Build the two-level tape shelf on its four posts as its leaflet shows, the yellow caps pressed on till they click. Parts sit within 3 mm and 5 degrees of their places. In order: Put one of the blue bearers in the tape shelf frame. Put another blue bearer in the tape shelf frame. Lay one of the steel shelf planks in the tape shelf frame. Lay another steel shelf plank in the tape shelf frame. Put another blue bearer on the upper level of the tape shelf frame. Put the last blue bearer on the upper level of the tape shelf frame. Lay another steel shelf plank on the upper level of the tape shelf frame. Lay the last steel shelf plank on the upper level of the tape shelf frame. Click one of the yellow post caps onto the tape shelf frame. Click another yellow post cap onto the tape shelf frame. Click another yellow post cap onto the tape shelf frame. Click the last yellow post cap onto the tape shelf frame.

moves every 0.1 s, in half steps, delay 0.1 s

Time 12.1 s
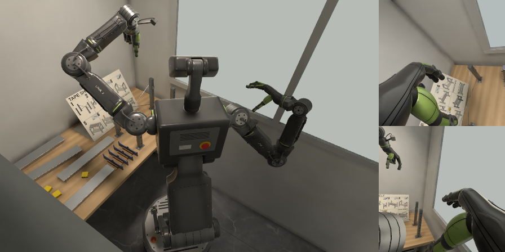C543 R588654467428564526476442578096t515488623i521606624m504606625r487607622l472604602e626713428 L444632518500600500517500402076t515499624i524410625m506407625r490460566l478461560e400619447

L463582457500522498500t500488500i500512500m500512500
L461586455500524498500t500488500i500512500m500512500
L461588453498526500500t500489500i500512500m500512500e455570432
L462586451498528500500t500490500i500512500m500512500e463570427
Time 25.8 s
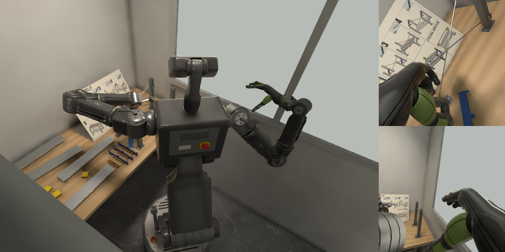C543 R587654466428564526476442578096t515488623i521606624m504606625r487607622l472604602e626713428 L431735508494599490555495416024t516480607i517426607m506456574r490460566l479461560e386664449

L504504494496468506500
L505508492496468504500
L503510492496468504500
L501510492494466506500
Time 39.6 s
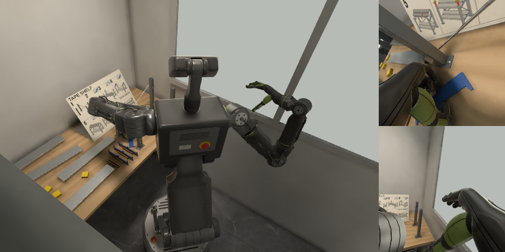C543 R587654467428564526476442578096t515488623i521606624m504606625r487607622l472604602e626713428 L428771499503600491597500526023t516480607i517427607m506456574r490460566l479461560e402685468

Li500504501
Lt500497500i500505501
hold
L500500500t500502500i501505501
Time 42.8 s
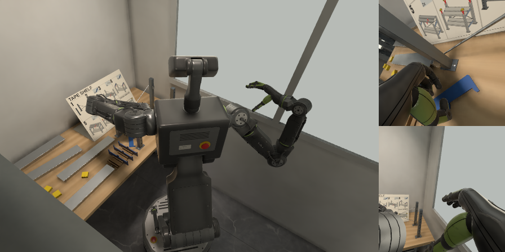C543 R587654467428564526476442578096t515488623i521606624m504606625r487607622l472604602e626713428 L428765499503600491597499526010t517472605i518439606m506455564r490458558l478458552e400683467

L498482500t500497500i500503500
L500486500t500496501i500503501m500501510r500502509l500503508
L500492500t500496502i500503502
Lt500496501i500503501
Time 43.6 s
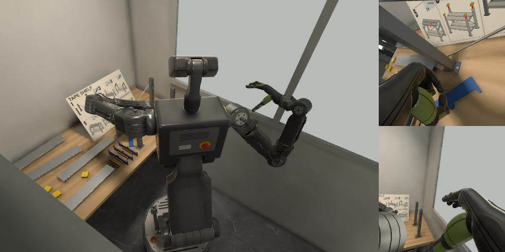C543 R587654467428564526476442578096t515488623i521606624m504606625r487607622l472604602e626713428 L428762499503600491597499526000t517464607i519446608m507456574r490460566l478461560e400681466

Lt500508500i498488500
L498504500t499515500i497480499
L498508502t499514499i497480499
L498508502t500510500
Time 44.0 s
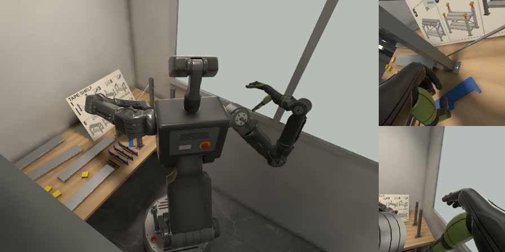C543 R587654466428564526476442578096t515488623i521606624m504606625r487607622l472604602e626713428 L427763499503599491597499526017t517475607i517431607m507456574r490460566l478461560e400682467

L498508502500502500500t500505500i500496500
L498510502i500499500
L498508500
hold
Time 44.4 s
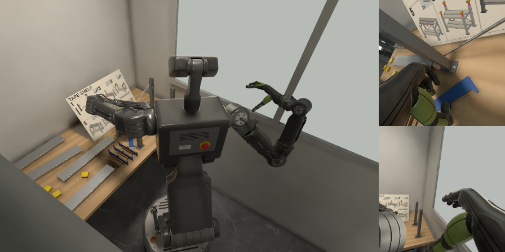C543 R587654467428564526476442578096t515488623i521606624m504606625r487607622l472604602e626713428 L427765500503599490597499525023t517480607i517427607m507456574r490460566l478461560e400682467

L498500500
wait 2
L500500498
L500504498
L500508498
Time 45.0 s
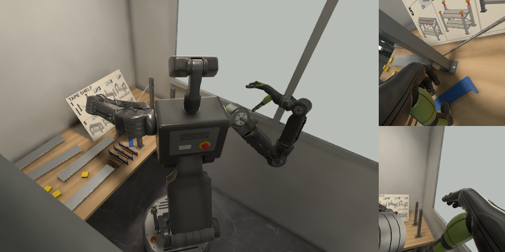C543 R587654467428564526476442578096t515488623i521606624m504606625r487607622l472604602e626713428 L427765500503600491597499525023t517480607i517426607m507456574r490460566l478461560e400683467

L498512500
L498512500
L500510498500498500500
L500510500
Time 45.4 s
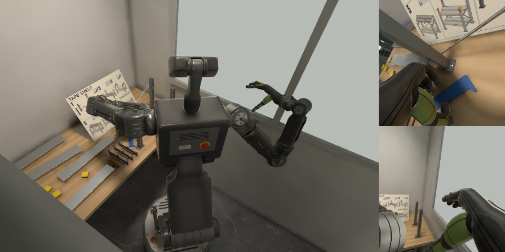C543 R587654467428564526476442578096t515488623i521606624m504606625r487607622l472604602e626713428 L427768500503599490597499525023t517480607i517426607m507456574r490460566l478461560e401684467

L498510500
L498510498
L498508498
hold
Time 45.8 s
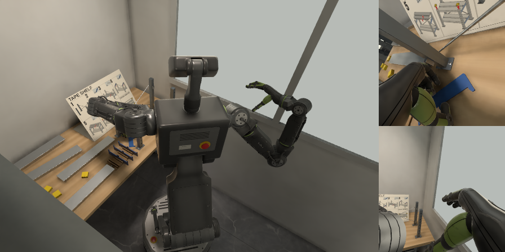C543 R587654467428564526476442578096t515488623i521606624m504606625r487607622l472604602e626713428 L427770500503599490597499526023t517480607i517426607m507456574r490460566l478461560e402685467

L500500500
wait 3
L498500500
hold
L498502498
L500502498
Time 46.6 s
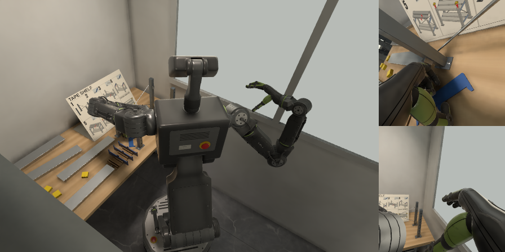C543 R587654467428564526476442578096t515488623i521606624m504606625r487607622l472604602e626713428 L427771500503599490597499526023t517480607i517426607m507456574r490460566l478461560e402686467

hold
L500500500
L500502498
hold
Li500500501
L498502500
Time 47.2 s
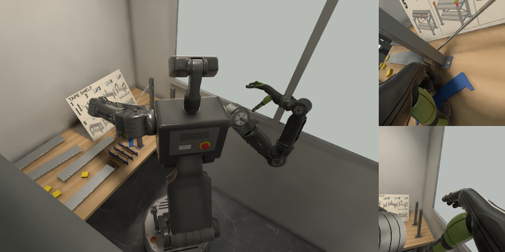C543 R587654466428564526476442578096t515488623i521606624m504606625r487607622l472604602e626713428 L427771500503599490597500526023t517480606i517427607m507456574r490460566l478461560e402686467

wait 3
Lt500495500i500504501
hold
Li500504501
L500500500t500497500i500505501
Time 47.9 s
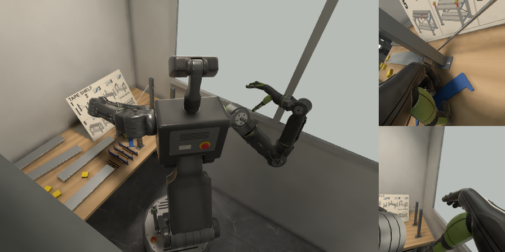C543 R587654466428564526476442578096t515488623i521606624m504606625r487607622l472604602e626713428 L427771500503600490597500526018t517476607i517430607m507456574r490460566l478461560e402686467

hold
Li501505500
Lt501498500i501505500
Lt501497500i501505500
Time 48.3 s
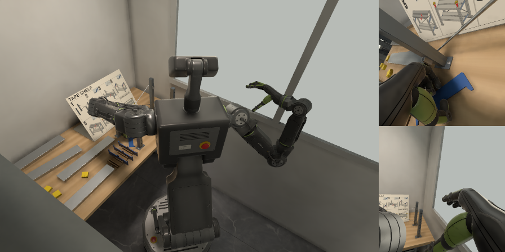C543 R587654466428564526476442578096t515488623i521606624m504606625r487607622l472604602e626713428 L427771500503599490597500526013t517474607i518434608m507456574r490460566l478461560e402686467

Lt500500499i500501500l501500499
Lt500498498i500503498m500500498r500499498l501499498
Lt500497498m500500497r500500497l501500497
Lt500496499i500504499m500500497l501500497
Li501505499m500500497r500500497l500500497
Lm500500497r500500497
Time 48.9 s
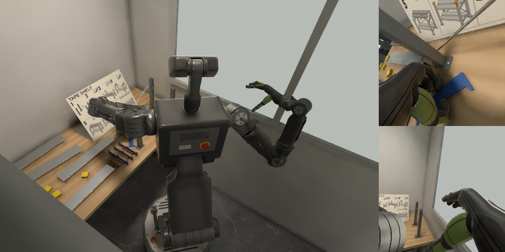C543 R587654467428564526476442578096t515488623i521606624m504606625r487607622l472604602e626713428 L427771500503599490597499526013t517473607i517434607m507456572r490460564l479461557e402686467

Lm500500497r500500497l500500498
Lm500500497r500500497l500499498
hold
Lm500500497r500499498l500499498
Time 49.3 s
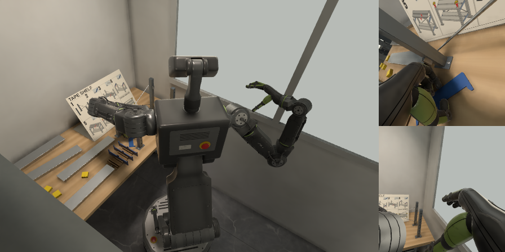C543 R587654466428564526476442578096t515488623i521606624m504606625r487607622l472604602e626713428 L427771500503599490597499526013t517473607i518435608m507456567r491460560l479460554e402686467

hold
hold
Lm500499499r499499499l500499499
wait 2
L500500502
L503500510500502500500
L506502521500506500500
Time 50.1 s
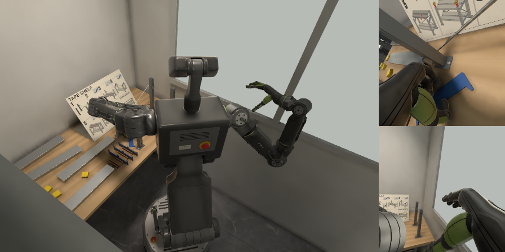C543 R587654466428564526476442578096t515488623i521606624m504606625r487607622l472604602e626713428 L427771500503599490597500526013t517473607i518435608m507455564r490459558l478459552e402686467

L510502529500506500500
L512502531500506500500
L512502533500506500500
L512502533500506500500
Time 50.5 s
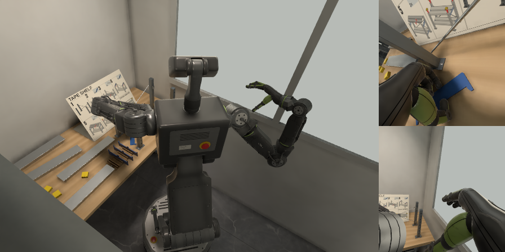C543 R587654466428564526476442578096t515488623i521606624m504606625r487607622l472604602e626713428 L430771506502599490598500521013t517473607i518435608m507455564r490459558l478459552e406687472

L514502533500508498500
L516504533500512498500
L518504533500514500500
L522502532500518500500
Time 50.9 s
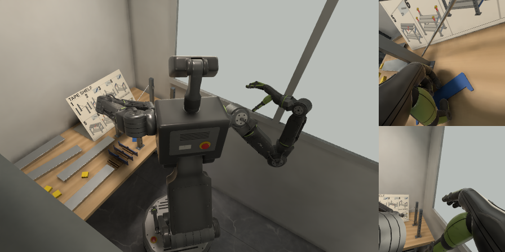C543 R587654466428564526476442578096t515488623i521606624m504606625r487607622l472604602e626713428 L432771512502599490599499516013t517473607i518435608m507455564r490459558l478459552e410687474

L524504532500522500500
L528504532502524500500
L530504530502526498500
L530504530500526498500
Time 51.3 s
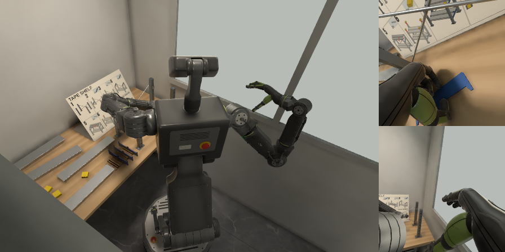C543 R587654466428564526476442578096t515488623i521606624m504606625r487607622l472604602e626713428 L438771519500599490600500501013t517473607i518435608m507455564r490459558l478459552e415687478

L528504526500526500500
L528504522500526500500
L531504518500528498500
L529504514500528498500
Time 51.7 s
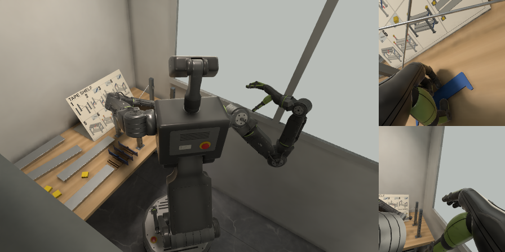C543 R587654466428564526476442578096t515488623i521606624m504606625r487607622l472604602e626713428 L444771525498599490598500481013t517473607i518435608m507455564r490459558l478459552e419687482

L529502508500526500500
L532502504500526500500
L530504502500528500500
L530502498500528498500
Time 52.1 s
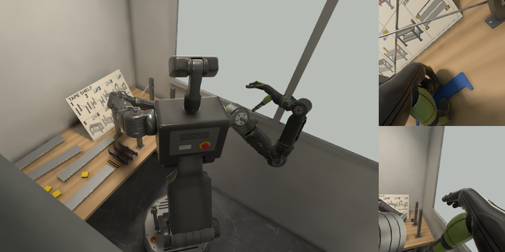C543 R587654467428564526476442578096t515488623i521606624m504606625r487607622l472604602e626713428 L452771528496600491592500460013t517473607i518435608m507455564r490459558l478459552e422687483

L531502494500526498500
L531502492500526500500
L533502490500526500500
L535502489500526500500
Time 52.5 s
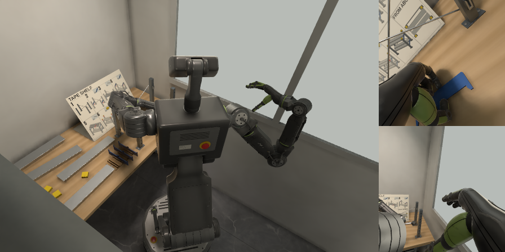C543 R587654467428564526476442578096t515488623i521606624m504606625r487607622l472604602e626713428 L458771527494600492582500443013t517473607i518435608m507455564r490459558l478459552e423686484

L535502487500524500500
L537502485500522498500
L537502483498518498500
L536502481498514500500
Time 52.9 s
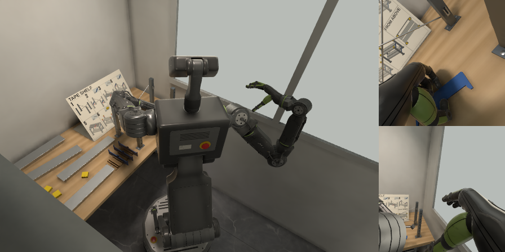C543 R587654467428564526476442578096t515488623i521606624m504606625r487607622l472604602e626713428 L465771525493600493572500431013t517473607i518435608m507455564r490459558l478459552e424687485

L532502480500510500500
L532502478500508500500
L530502478
L528502480500504498500
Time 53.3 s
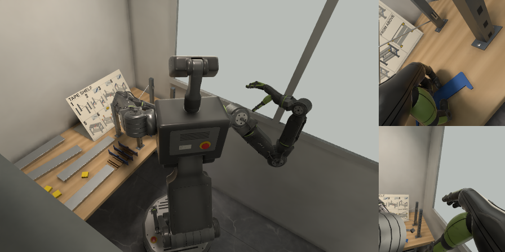C543 R587654467428564526476442578096t515488623i521606624m504606625r487607622l472604602e626713428 L473771521493600494566500425013t517473607i518435608m507455564r490459558l478459552e428688486

L525502482500506498500
L519502485
hold
L502502496
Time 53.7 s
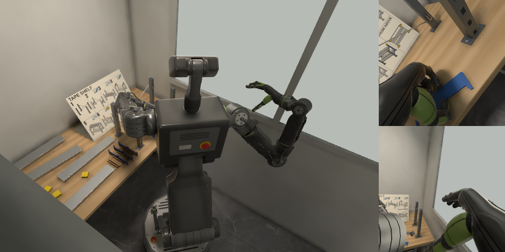C543 R587654466428564526476442578096t515488623i521606624m504606625r487607622l472604602e626713428 L478771518493600494564500423013t517473607i518435608m507455564r490459558l478459552e430690486

hold
hold
Le506494504
Le513474515
Le522462522
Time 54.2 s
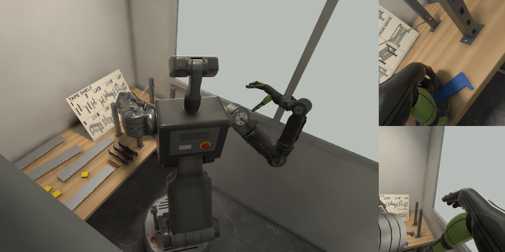C543 R587654466428564526476442578096t515488623i521606624m504606625r487607622l472604602e626713428 L478771518493600494564500423013t517473607i518435608m507455564r490459558l478459552e431689487

Le526454524
L498502498498500500500e528456522
Le517478511
hold
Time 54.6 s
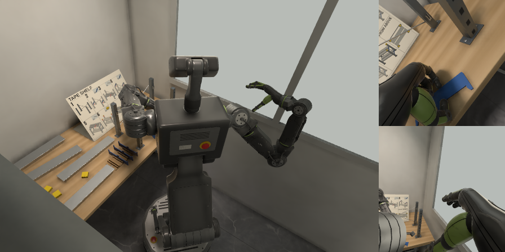C543 R587655466428564526476442578096t515488623i521606624m504606625r487607622l472604602e626713428 L478771518493600494564500423013t517473607i518435608m507455564r490459558l478459552e436680492

hold
hold
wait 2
L504502494
L511502491500502500500
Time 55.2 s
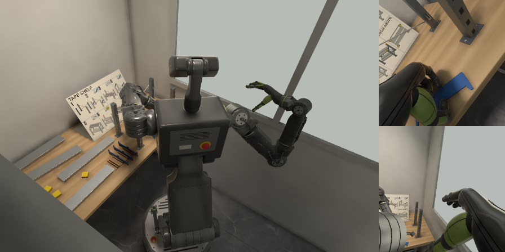C543 R587654466428564526476442578096t515488623i521606624m504606625r487607622l472604602e626713428 L478771518493600494564500423013t517473607i518435608m507455564r490459558l478459552e437679492

L517500487
L519502485500502500500
L519502485
L517500485498502500500
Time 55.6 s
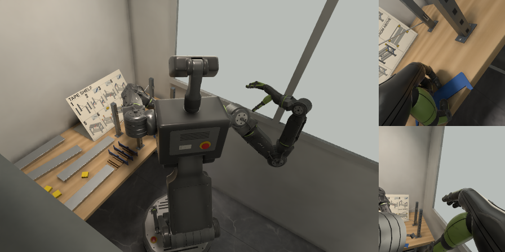C543 R587654467428564526476442578096t515488623i521606624m504606625r487607622l472604602e626713428 L483771515493600494563500422013t517473607i518435608m507455564r490459558l478459552e440680493

L517500485
L517502487500502500500
L517500489
L515500489500502500500
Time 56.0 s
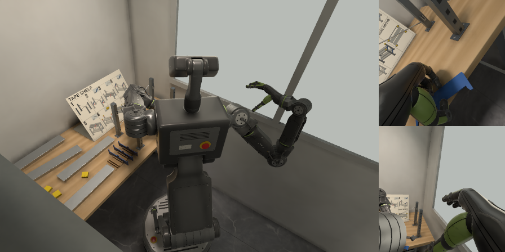C543 R587654467428564526476442578096t515488623i521606624m504606625r487607622l472604602e626713428 L486771513492600494562500421013t517473607i518435608m507455564r490459558l478459552e442681493

hold
hold
hold
Lt500498499i500502499
Lt499500500i500501500e492510495
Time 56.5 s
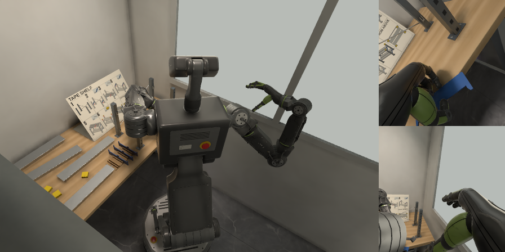C543 R587654467428564526476442578096t515488623i521606624m504606625r487607622l472604602e626713428 L488771512492600494561500421013t517473607i518435608m507455564r490459558l478459552e443682493

Lt500502500i500498500
Lt500505500i500496500
Lt499509500i499490500m500501502r500500502l500500502
Lt499506499i498489500m500501505l501502503
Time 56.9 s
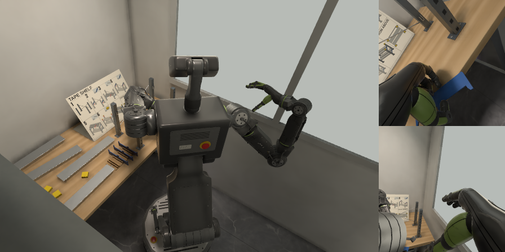C543 R587654467428564526476442578096t515488623i521606624m504606625r487607622l472604602e626713428 L488771512492600494561500421018t517476607i518433607m507455565r490459558l478459552e442683492

Lt500503499i498490500m500501507r500501506l501502503
Lm500500506l500501502
Lm500500505r500501505l500500502
Lr500500502l500500502
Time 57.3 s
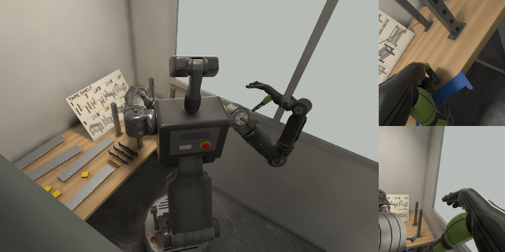C543 R587654467428564526476442578096t515488623i521606624m504606625r487607622l472604602e626713428 L488771512492600494561500421027t516481606i516422607m507456572r490460564l478460556e442683492

Li500500501r500500502
Ll500500502
Li500501501
Li500502501l500500502
L500500498l501500501
L500496498i500502500
L500488498i500502500e492502497
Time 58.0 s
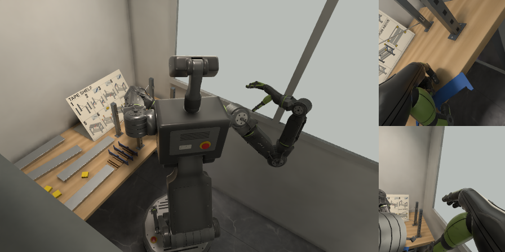C543 R587654467428564526476442578096t515488623i521606624m504606625r487607622l472604602e626713428 L488771512492600494561500421026t517481606i516423608m507456574r490460566l478461559e442683492

L498476500i500502500e482506495
L498468498i500501500e482498497
L498464498
L500462500
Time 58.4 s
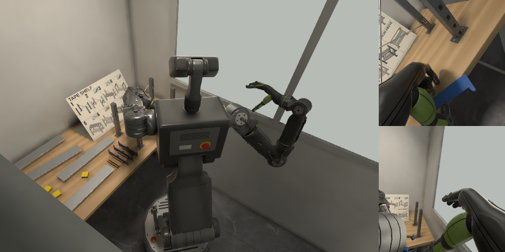C543 R587655467428564526476442578096t515488623i521606624m504606625r487607622l472604602e626713428 L488767512492600494561500421025t517481606i516426608m507456574r490460566l479461559e439684492

L498466500
L498472500
L498484500
L498492500
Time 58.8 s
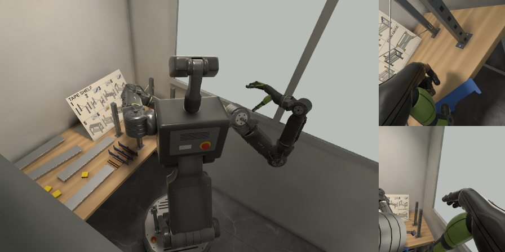C543 R587654467428564526476442578096t515488623i521606624m504606625r487607622l472604602e626713428 L488760512492600494561500421025t517481606i516426608m507456574r490460566l479461559e438680492

hold
hold
hold
B498498501
B494494503
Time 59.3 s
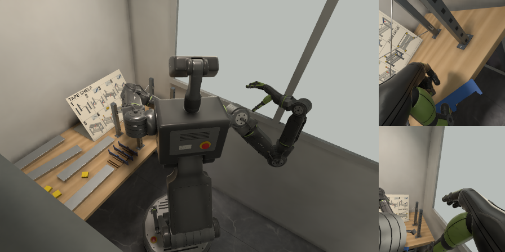C543 R587654467428564526476442578096t515488623i521606624m504606625r487607622l472604602e626713428 L488759512492599494561500421025t517481606i516426608m507456574r490460566l479461559e438679492

B487487506
B480480510
B474473513
B468468515
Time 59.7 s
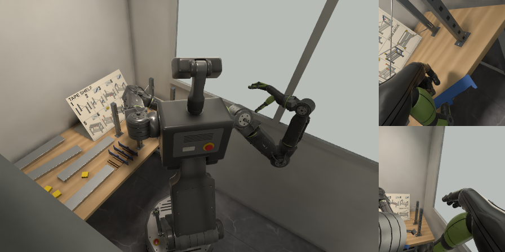C543 R592654465428564525475442577096t515488623i521606624m504606625r487607622l472604602e632713426 L492759508493600493563499422025t517481606i516426608m507456574r490460566l479461559e443679487

B463463518
B460459520
B457455521
B455453522
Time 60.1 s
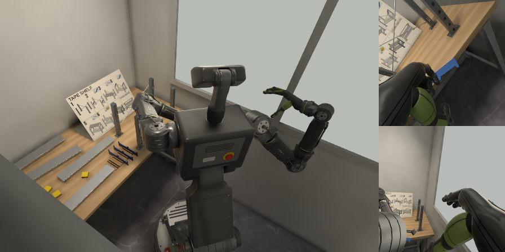C543 R609654456426564521471442576096t515488623i521606624m504606625r487607622l472604602e651713421 L507759494493600493567500426025t517481606i516426608m507456574r490460566l479461559e458679471

B453452524
L500498498 B453451524
B454453523
B456455522
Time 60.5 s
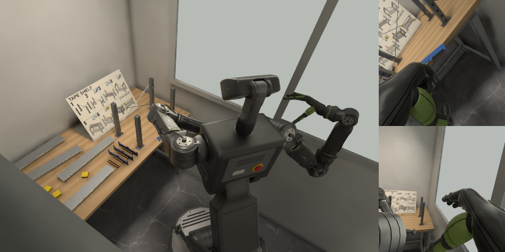C543 R635654447425564515465442573096t515488623i521606624m504606625r487607622l472604602e682713415 L530759477493599493573500431025t517481606i516426608m507456574r490460566l479461559e486679447

B459458520
B462461518
B466466516
B472471514
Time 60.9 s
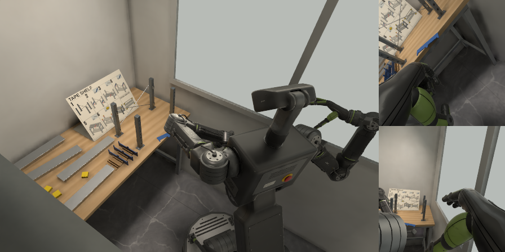C543 R653654441424564511461442571096t515488623i521606624m504606625r487607622l472604602e699713412 L546759465494600492576500435025t517481606i516426608m507456574r490460566l479461559e501679436

B478477511
L494500502500500498500 B485484508
B491492505
hold
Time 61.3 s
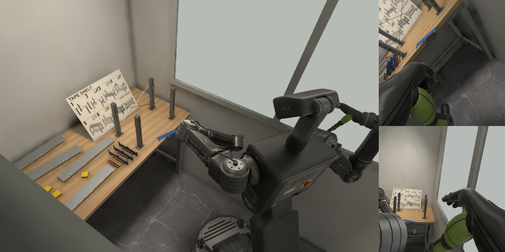C543 R665655438423564508459441570096t515488623i521606624m504606625r487607622l472604602e711712411 L557758459494600492578500438025t517481606i516426608m507456574r490460566l479461559e512679428

hold
hold
hold
hold
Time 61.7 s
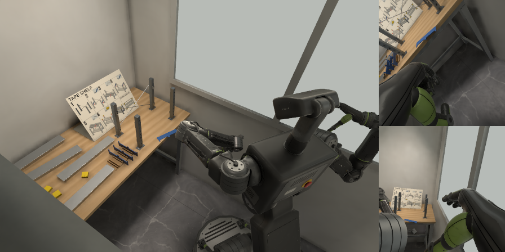C543 R664654438424564508458442570096t515488623i521606624m504606625r487607622l472604602e712712411 L557759458495600492579499438025t517481606i516426608m507456574r490460566l479461559e513679427

hold
hold
L498500498
hold
